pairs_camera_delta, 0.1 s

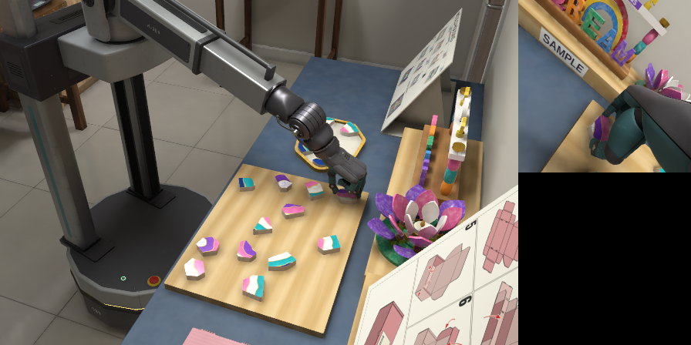R 225 49 1304, 1 79 62, 95 18 -25, 21, tips 15 17 121, 15 74 123, 7 33 78, -8 29 71, -16 30 62. Base. Camera 1682, 0 -79 -62

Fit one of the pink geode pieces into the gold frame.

position x=-1 y=-2 z=-2 grip=-15 thumb thumb_x=+1 thumb_y=+14 thumb_z=-3 index index_x=+1 index_y=-13 index_z=-2 middle middle_x=+0 middle_y=-1 middle_z=-4 ring ring_x=+0 ring_y=-1 ring_z=-4 little little_x=+1 little_y=+0 little_z=-3
